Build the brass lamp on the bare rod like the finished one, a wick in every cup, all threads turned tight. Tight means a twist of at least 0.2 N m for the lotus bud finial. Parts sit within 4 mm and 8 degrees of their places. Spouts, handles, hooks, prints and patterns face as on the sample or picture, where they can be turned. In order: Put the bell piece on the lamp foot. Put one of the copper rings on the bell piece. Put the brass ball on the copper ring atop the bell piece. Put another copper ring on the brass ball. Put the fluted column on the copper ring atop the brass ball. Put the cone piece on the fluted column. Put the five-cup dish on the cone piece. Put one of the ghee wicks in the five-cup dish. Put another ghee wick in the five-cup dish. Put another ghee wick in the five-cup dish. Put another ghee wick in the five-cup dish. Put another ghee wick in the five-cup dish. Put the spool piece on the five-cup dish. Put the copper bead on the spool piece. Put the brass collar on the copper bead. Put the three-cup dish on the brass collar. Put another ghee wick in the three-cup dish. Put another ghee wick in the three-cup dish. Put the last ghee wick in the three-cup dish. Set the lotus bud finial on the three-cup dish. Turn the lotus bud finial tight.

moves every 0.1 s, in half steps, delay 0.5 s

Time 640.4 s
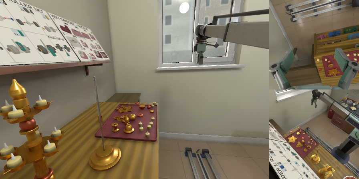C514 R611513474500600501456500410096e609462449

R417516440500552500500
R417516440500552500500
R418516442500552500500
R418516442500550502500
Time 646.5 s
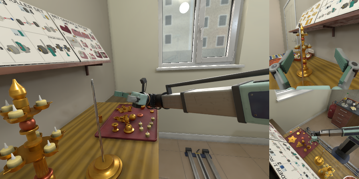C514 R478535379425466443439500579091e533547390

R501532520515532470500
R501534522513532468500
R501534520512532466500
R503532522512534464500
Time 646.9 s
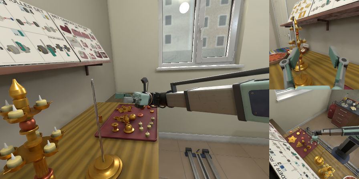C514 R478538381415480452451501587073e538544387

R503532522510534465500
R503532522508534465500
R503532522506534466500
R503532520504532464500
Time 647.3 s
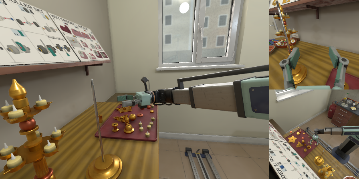C514 R478544384406499467467501594073e543539382

R505530519504532464500
R505530519502532465500
R505532521502534465500
R505532521498534466500
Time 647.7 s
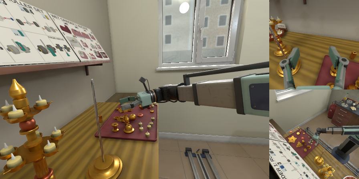C514 R479549388403519485485501599073e545533375

R505532521497534464500
R505530519495534464500
R505530521493532465500
R507532527492530469500
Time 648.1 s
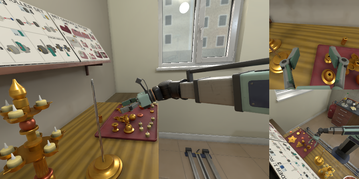C514 R479554391408538503503501600073e544528368

R506534534493526473500
R508536541495520481500
R509538545499512486500
R507534537
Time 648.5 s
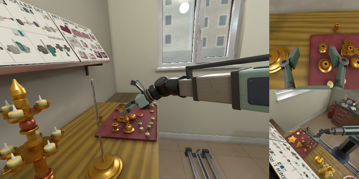C514 R480559394419556518522501598073e540524364

R504526526
R503516512500502498500
R501508506
hold
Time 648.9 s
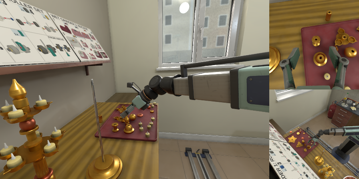C514 R481565400429566525534500594073e536524366

hold
R500500500
hold
R500506500
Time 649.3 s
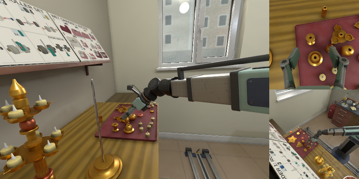C514 R482568404431567526535500594073e535526368

R500520500
R500538500
R502558500
R502570500500500502500
R502580500
R502580500
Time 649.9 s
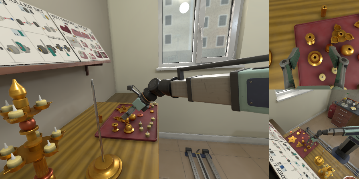C514 R482569404431567526535500594073e535527368

R502574500
R502560500
R502540500
R502524500
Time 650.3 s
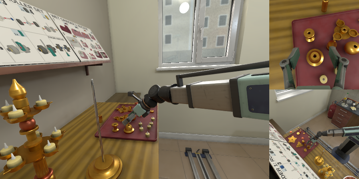C514 R482580404430567526535500594073e535536369

hold
R500504500
hold
R500500500500500500476
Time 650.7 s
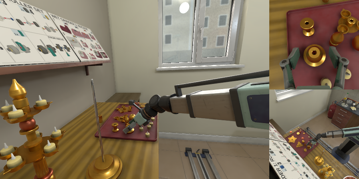C514 R482590404430567526535500594073e535545369

hold
hold
hold
hold
hold
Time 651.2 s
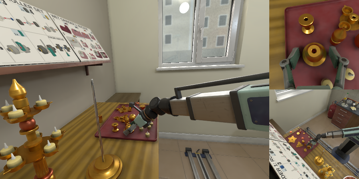C514 R482591404430567526535500594073e535546369

hold
hold
R499494502
R498482500
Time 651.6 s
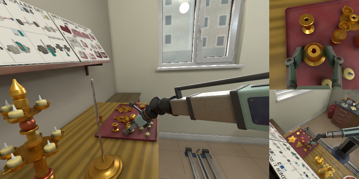C514 R483591403430567526535500594059e535546369

R498454490500498500500
R496422476500494500500
R494394460500490500500
R493376446500488500500
R491368438500486500500
R490366434500486500500
R488366433500486502500
R488366433500486502500
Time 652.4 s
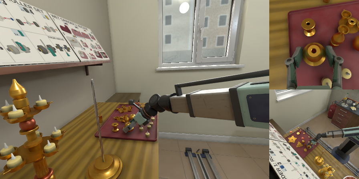C514 R482584402430567525533500594059e535537367

R487366431500484502500
R489366431500484500500
R490364433500484500500
R490364433500484502500
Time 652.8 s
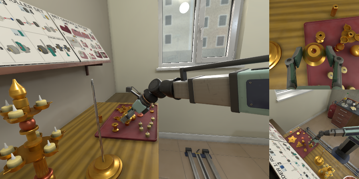C514 R480563392429568519526500597059e535519360

R487364431500484502500
R487366431499484502500
R488366433499484502500
R488372433500484502500
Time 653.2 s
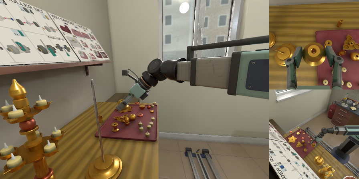C514 R478541381427568514518500598059e535501353

R487388429500486502500
R487412423500490500500
R487448421498492500500
R488482425
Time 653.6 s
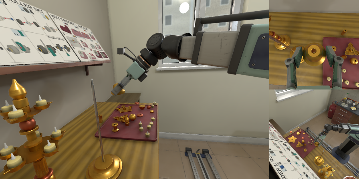C514 R477520370426567507509500600059e534484346

R490502441
R493508463500500502500
R497506480
hold
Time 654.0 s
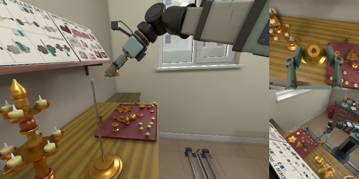C514 R474503358426567502502500600059e533471339

hold
hold
R491498496
R477500491
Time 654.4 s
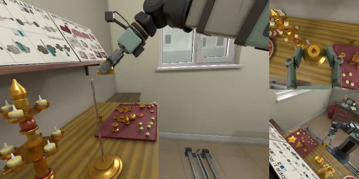C514 R473502349426567501501500600059e532472332

R457500486
R444502481
R448506482
R459510485
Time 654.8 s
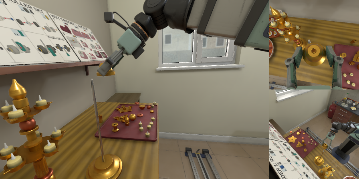C514 R473503349426567501501500600059e532473332

R477514491
R491514496
R498512499
R500508500
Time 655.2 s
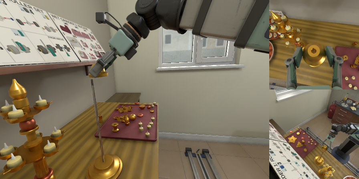C514 R465504346426567501501500600059e525473330

hold
hold
hold
R500510500
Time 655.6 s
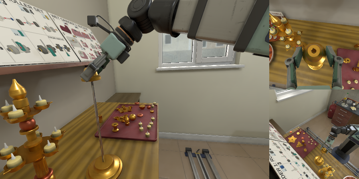C514 R462506345426567501501500600059e523475329

R500524500
R500552500
R500574500
R502594500
R502604500
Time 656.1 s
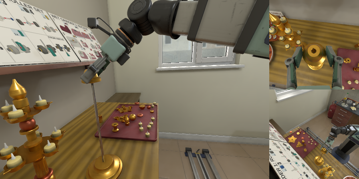C514 R462507345426567501501500600059e523476329

R502608500
R502612500
R502610500
R501610498
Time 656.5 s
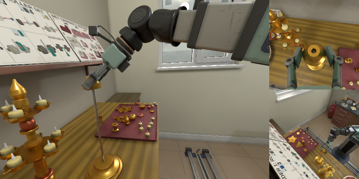C514 R462516345426567501501500600059e523485329

R502610500
R502612500
R502610500
R504610499
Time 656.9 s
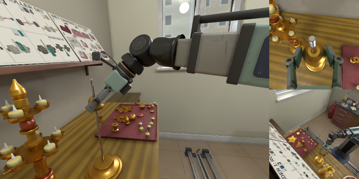C514 R461534345425567501501500600059e523500329

R504610499
R502610500
R502602500
R502590500
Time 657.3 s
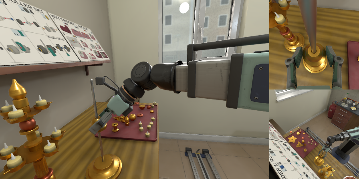C514 R461552345425567501501500600059e523515329

R504570499
R502550500
R502530500
hold
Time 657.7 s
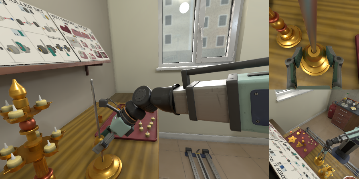C514 R461571345425567501501500600059e523530329

R502506500
R502504500
hold
hold
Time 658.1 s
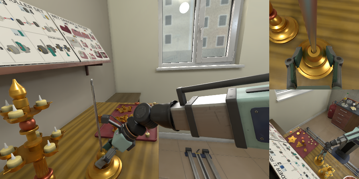C514 R462583345426567501501500600059e523538329

R500498500500500500500
hold
hold
hold
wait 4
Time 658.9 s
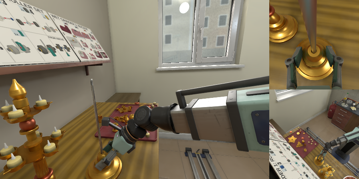C514 R462583345425567501501500600059e523538329

R500500500500500500514
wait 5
R508498500
R520494499
R537482501500498500500
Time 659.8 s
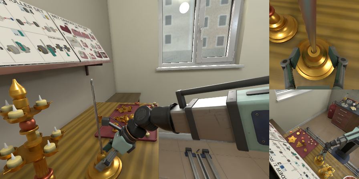C514 R462583345425567501501500600073e523538329

R551468506
R556458526
R552452551
R540450581
R527450604500502500481
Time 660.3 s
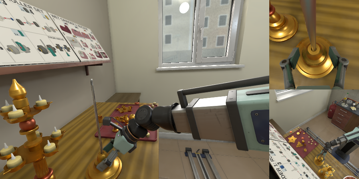C514 R464582345425567501501500600073e525537329

R507456614500504498500
R487462614500506500500
R469474610500512500500
R465488609500518500500
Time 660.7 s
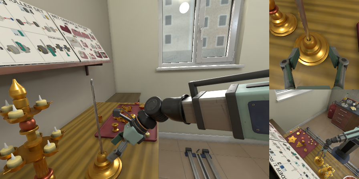C514 R472575352425567500500500600073e532531334

R477498617502522500500
R498506626502524500500
R516510634500526500500
R525512638500526500500
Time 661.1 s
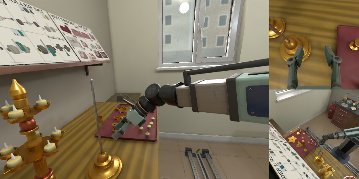C514 R472569370426567502503501600054e530526350

R530512641500526500500
R532512642502526500500
R533512644502526500500
R533514646500528500500
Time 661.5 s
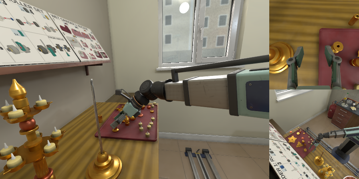C514 R470569389427567512516500599054e527527363

R533514646500528500500
R533514644500526500500
R532512642502526500500
R530512641500526500500
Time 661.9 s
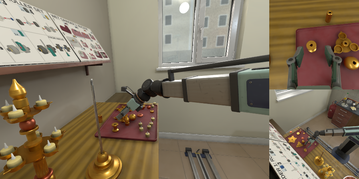C514 R475571412429567522530500595054e529529379

R532512642502526500500
R532512640500526500500
R532512642502526500500
R532512640500526500500
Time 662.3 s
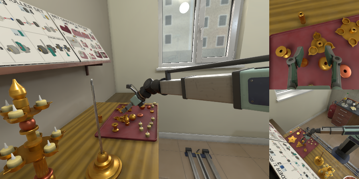C514 R480573436433567532543500590054e530531396

R532512642500526500500
R532512642500526500500
R532512640500526500500
R532514640502526500500
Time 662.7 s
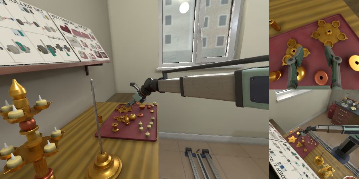C514 R485575459438567541556500583054e531533413

R532516638502524500500
R530520631502520500500
R526526615500516500500
R520532592
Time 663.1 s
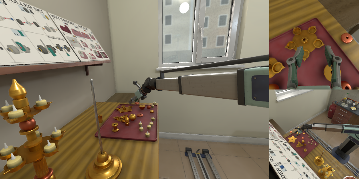C514 R490577482445567550567500574054e531535431

R511530563
R505524538
hold
hold
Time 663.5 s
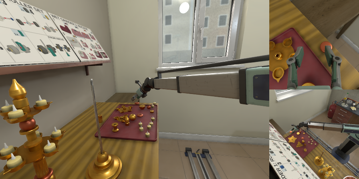C514 R495580503451567556575500566054e532538448

hold
hold
R502510500
R501522498
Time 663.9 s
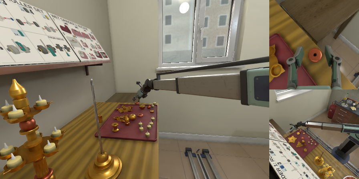C514 R496584512452567557577500564054e532542456

R501536498
R500542498
R500536498
R500526498
R500512498500502500500
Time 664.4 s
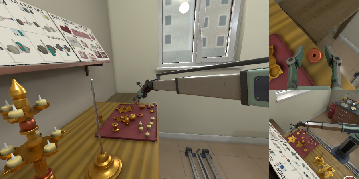C514 R496586512452567557577500564054e532543456

hold
hold
R500500500500500500480
hold
